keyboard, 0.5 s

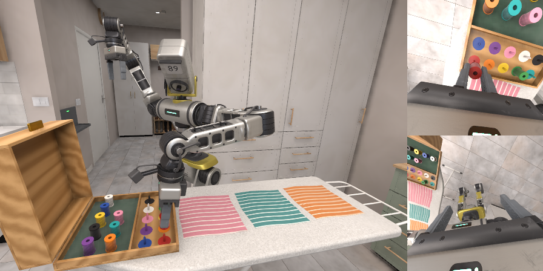R -391 -28 877, 0 100 0, -74 0 67, 110. L -97 350 425, -14 99 -3, -24 0 97, 25. Base. Camera 1310, 1 26 97, 100 -2 0

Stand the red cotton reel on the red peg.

L> f11 x5
